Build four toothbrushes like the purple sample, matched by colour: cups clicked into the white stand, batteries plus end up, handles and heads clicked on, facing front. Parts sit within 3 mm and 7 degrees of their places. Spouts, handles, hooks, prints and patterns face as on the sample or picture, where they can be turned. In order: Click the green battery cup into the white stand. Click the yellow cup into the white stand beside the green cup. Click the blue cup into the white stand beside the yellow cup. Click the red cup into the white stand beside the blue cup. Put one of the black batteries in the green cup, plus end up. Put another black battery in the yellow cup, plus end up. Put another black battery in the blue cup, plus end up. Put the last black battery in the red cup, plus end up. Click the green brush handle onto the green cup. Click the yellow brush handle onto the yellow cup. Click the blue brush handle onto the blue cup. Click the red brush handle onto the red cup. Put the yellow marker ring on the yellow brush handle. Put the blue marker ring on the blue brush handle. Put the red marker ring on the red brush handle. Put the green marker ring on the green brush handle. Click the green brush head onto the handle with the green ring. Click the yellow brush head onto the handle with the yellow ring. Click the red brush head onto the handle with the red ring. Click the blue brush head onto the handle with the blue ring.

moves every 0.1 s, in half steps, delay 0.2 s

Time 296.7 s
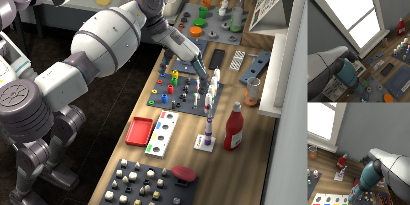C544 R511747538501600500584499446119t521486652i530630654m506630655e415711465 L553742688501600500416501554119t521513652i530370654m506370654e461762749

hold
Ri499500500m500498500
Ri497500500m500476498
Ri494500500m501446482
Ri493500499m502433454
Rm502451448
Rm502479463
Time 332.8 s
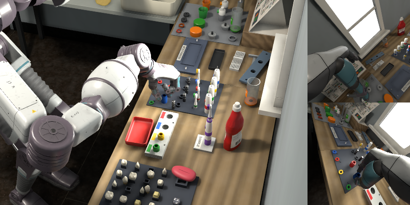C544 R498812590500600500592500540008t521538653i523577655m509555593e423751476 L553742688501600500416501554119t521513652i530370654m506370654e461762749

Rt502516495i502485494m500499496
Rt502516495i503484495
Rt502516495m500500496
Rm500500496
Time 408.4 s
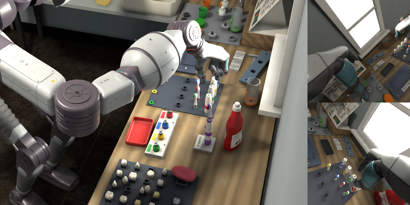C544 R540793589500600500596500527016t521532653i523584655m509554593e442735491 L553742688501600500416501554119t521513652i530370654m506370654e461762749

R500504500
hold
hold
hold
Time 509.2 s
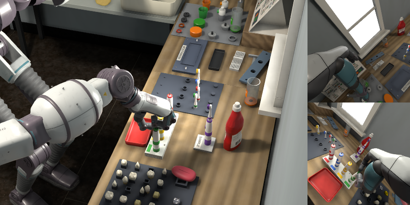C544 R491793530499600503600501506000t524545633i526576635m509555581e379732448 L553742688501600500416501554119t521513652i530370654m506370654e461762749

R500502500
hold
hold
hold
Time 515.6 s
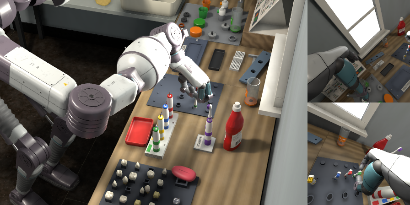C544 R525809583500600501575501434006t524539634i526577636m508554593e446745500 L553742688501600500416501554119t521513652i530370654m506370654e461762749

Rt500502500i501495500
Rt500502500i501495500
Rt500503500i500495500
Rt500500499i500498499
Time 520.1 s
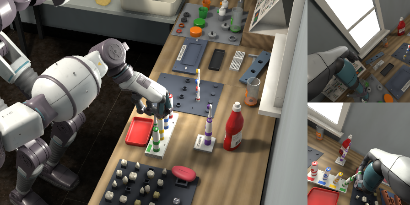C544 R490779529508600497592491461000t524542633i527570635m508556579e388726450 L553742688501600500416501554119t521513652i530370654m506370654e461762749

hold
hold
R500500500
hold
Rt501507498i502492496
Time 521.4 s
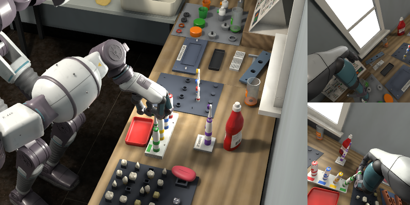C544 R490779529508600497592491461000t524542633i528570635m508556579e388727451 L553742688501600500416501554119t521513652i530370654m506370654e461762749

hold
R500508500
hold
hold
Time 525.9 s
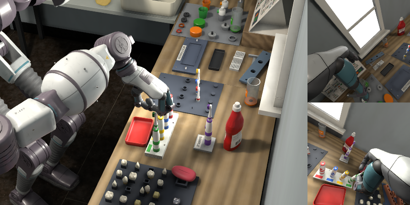C544 R488780536499600501590501456011t524536633i526581635m508554592e395727453 L553742687501600500416501554119t521513652i530370654m506370654e461762749

R500514500
R499518498
R502524499m500501502
R502528499
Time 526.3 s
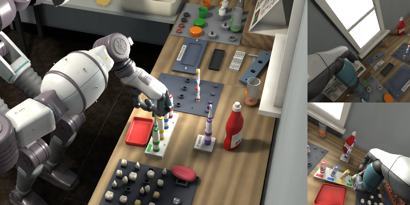C544 R488781536500600500590500457011t524536633i526581635m509554591e395727454 L552742688501600500416501554119t521513652i530370654m506370654e461762749

R500530500m500501504
R499534498
R499534498
R499536498m500501505
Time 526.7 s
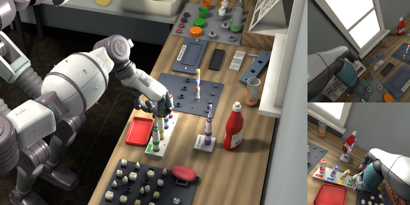C544 R489783536501600499590499457011t524536633i526581635m509554590e395729454 L552742688501600500416501554119t521513652i530370654m506370654e461762749

hold
Rm499501506
Rm499501507
R496536498
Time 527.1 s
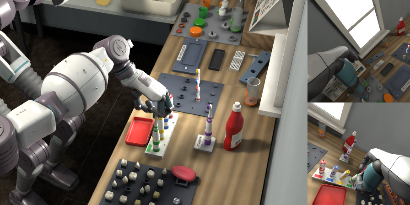C544 R489783536502600498590497457011t524536633i526581635m509554590e396729454 L552742688501600500416501554119t521513652i530370654m506370654e461762749

Rm500500507
R497530500
R497512500m500500507
R496490501e496488498
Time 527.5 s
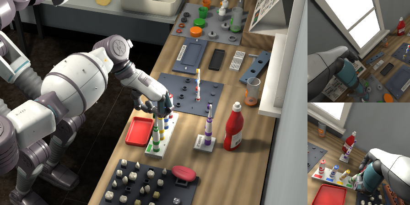C544 R489783536502600498590497457011t524536633i526581635m509554592e396729454 L552742688501600500416501554119t521513652i530370654m506370654e461762749

R497468500e499476498
R502458503e503472500
R508470514m500499498
R517490532m500499497
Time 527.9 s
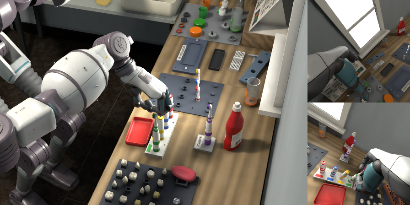C544 R488777536499600500590501456011t524536633i526581635m508554598e396725454 L553742687501600500416500554119t521513652i530370654m506370654e461762749

R530510560501498502500
R544516582500496500500m500500498e589508548
R549520596e601506562
R550522600499498498500m500501499e599512568
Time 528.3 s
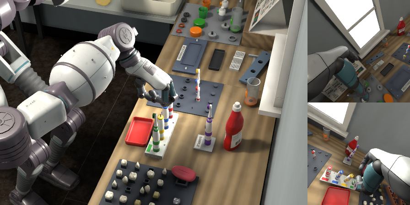C544 R495778550499600501591501458010t524536633i526581635m508553595e408726460 L553742687501600500416500554119t521513652i530370654m506370654e461762749

R551524602499496498500m500501499e594518572
R551526602m500501499e588520574
R550528600502496499500e583520580
R551526602m500500499e577518582
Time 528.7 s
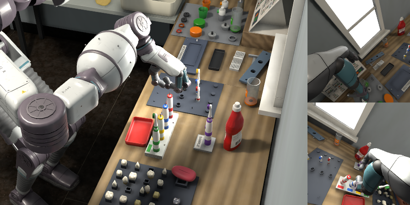C544 R506783571499600500592501460011t524536633i526581635m508554594e428729475 L553742687501600500416500554119t521513652i530370654m506370654e461762749

R550528600500496497500e572520586
R550528600e567522590
R552526599500496497500e560516587
R552526599e556516591
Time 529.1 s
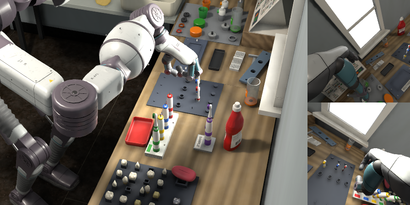C544 R515788589499600500592501462011t524536633i526581635m509554593e443732493 L553742688501600500416500554119t521513652i530370654m506370654e461762749

R549532598502496499500e550518590
R546538591
R538542574500498497500e528548574
R527542552500498497500e512564556
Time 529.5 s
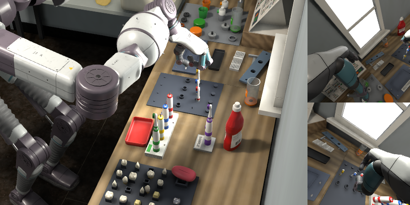C544 R526796611499600501593501464011t524536633i526581635m509554593e454736512 L553742688501600500416500554119t521513652i530370654m506370654e461762749

R515540526e500554530
R506528508
R500516500
hold
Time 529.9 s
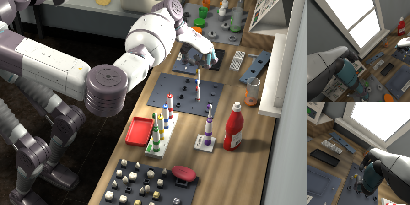C544 R529802617499600501593501465011t524536633i526581635m509554593e456746520 L553742688501600500416501554119t521513652i530370654m506370654e461762749

hold
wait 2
R502502499
R502506499
R500508497
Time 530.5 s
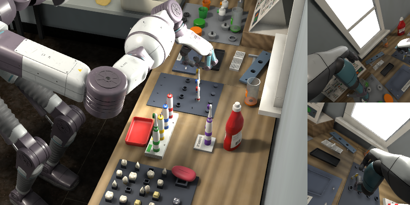C544 R529803617500600501594500465011t524536633i526581635m509554593e456746520 L553742688501600500416501554119t521513652i530370654m506370654e461762749

R500510497
R500510500
R500510500
R500510500
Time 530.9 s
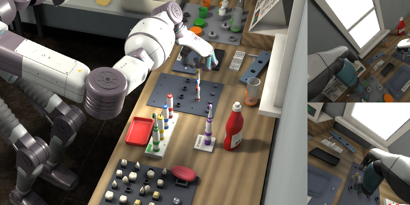C544 R529805616500600501593500465011t524536633i526581635m509554593e455747520 L553742688501600500416501554119t521513652i530370654m506370654e461762749

R500512500e497518502
R498512501e495528504
R498510501e494532505
R500508500e494528505
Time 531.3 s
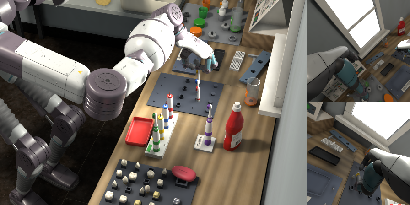C544 R529807616500600501594500465011t524536633i526581635m509554593e455751520 L553742688501600500416501554119t521513652i530370654m506370654e461762749

R500510500
R502510499
hold
hold
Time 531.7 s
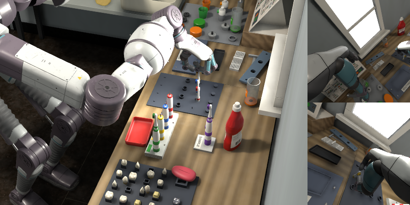C544 R529808616500600501593500465011t524536633i526581635m509554593e454755520 L553742688501600500416501554119t521513652i530370654m506370654e461762749

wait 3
Rt500502500i500498500
Rt500504500i501495500
hold
Rt500503500i501495500
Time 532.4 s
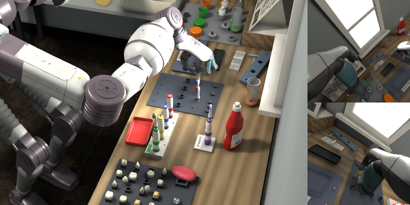C544 R529809616500600501593500465009t524537633i526580635m509554593e454755520 L553742688501600500416501554119t521513652i530370654m506370654e461762749

Rt500502500i500495500
Rt500502500
Rt500503500i500495500
Rt500499500i500500501
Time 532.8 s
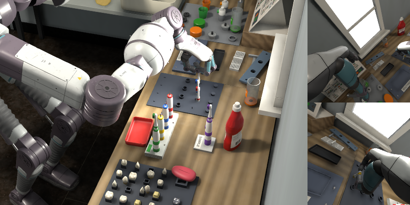C544 R529809616500600501593500465002t524541633i527573635m509554593e454755520 L553742688501600500416501554119t521513652i530370654m506370654e461762749

Rt500502499i500498499m500500499
Rt501505497i501495497m500500496
Rt501508496i502493496
Rm500500496
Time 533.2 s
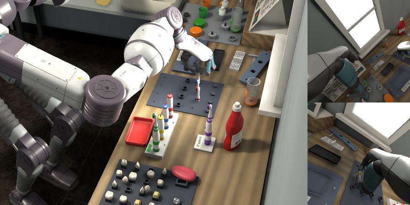C544 R529809616500600501593500465001t524541633i527572635m509554592e454755520 L553742688501600500416501554119t521513652i530370654m506370654e461762749

Rt500508497i501493497m500500496
Rt501507498m500500496
Rm500500496
Rm500500496
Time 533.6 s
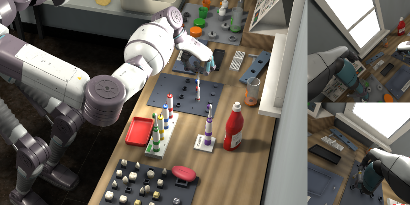C544 R529809616500600501593500465000t524543632i527571635m509554587e454755520 L553742688501600500416501554119t521513652i530370654m506370654e461762749

hold
R500494500m500500496
R500480500
R498460497
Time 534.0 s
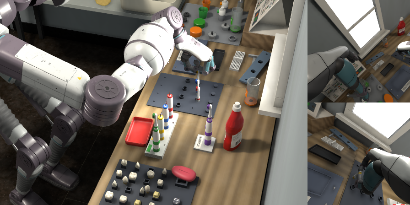C544 R529809616500600501593500465000t524543633i527571635m509554582e454755520 L553742688501600500416501554119t521513652i530370654m506370654e461762749

R496436491m500501498
R490420477499502498500e503456478
R482416459496502498500e499434458
R472424439496502498500e490416437
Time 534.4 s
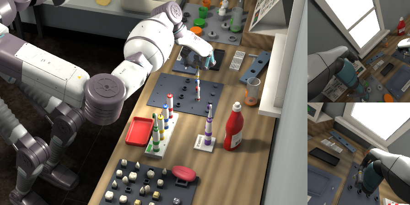C544 R529799615500600501593500464000t524543633i527571635m509555579e454749518 L553742688501600500416501554119t521513652i530370654m506370654e461762749

R464438422499502498500e476432421
R458454411499502498500e461460414
R455468406e451478412
R454474405497504500500e446484415
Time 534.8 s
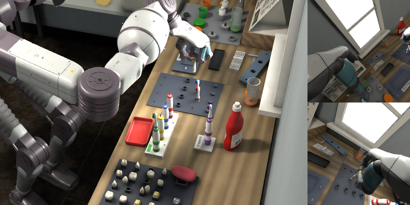C544 R522785602503600499593497463000t524543633i527571635m509555578e449737503 L553742688501600500416501554119t521513652i530370654m506370654e461762749

R452476403e442488416
R455474404497502500500e437488420
R454478402497502500500e432484419
R454476402499502498500e426482421
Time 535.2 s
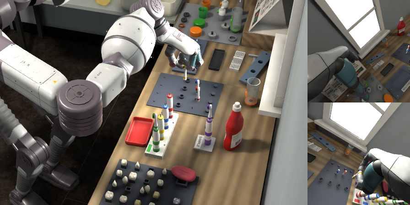C544 R512778580505600498592495461000t524543633i527571635m509555578e437734485 L553742688501600500416501554119t521513652i530370654m506370654e461762749

R452478403499504498500e421482422
R454478405e419486428
R455480406497502500500e415488434
R458488411497502500500e416494441
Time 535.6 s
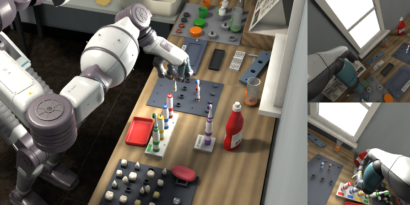C544 R502773560507600497591493460000t524543633i527571635m509555578e421730469 L553742688501600500416501554119t521513652i530370654m506370654e461762749

R465502424e424500452
R474516445499502498500e441504464
R484524469
R493524488
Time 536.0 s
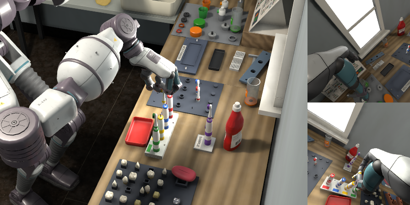C544 R495773544508600496591491459000t524543633i527571635m509555578e405730459 L553742687501600500416501554119t521513652i530370654m506370654e461762749

R500514497
hold
hold
hold
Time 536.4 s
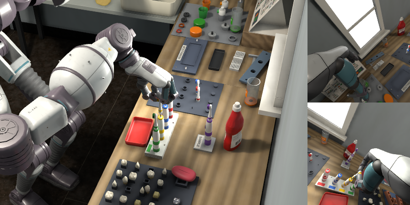C544 R494776542508600495591491459000t524543633i527571635m509555578e403732458 L553742688501600500416501554119t521513652i530370654m506370654e461762749

R500500500
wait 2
R500500500500498500500i501492496
R500502500503492500500
R502506499504490499500
R500508497503494500500
R500510500
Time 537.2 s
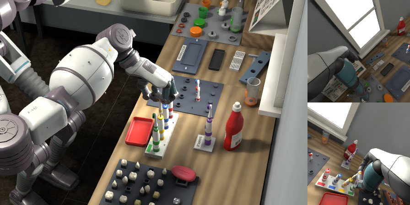C544 R494776542508600496592491462000t524543633i527571635m509555578e401732457 L553742688501600500416501554119t521513652i530370654m506370654e461762749

R501510502
R500510500
R500510500
R500508500
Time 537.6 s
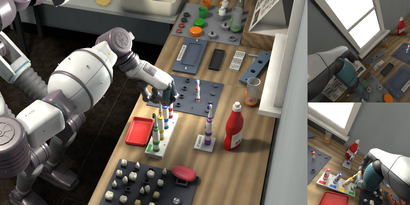C544 R494778542508600497593492463000t524543633i527571635m509555578e400734457 L553742688501600500416501554119t521513652i530370654m506370654e461762749

R500506500
R500500500
hold
hold
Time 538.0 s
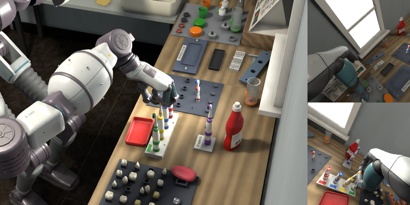C544 R494779542508600497593492463000t524543633i527571635m509555578e400734457 L553742688501600500416501554119t521513652i530370654m506370654e461762749

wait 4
R500504500
R498508501
R498512501
R500514500
hold
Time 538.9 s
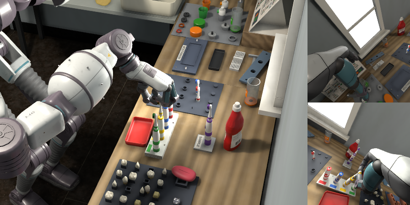C544 R494780542508600497593492463000t524543632i527570635m509555578e400735457 L553742688501600500416501554119t521513652i530370654m506370654e461762749

hold
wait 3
R500500500
hold
hold
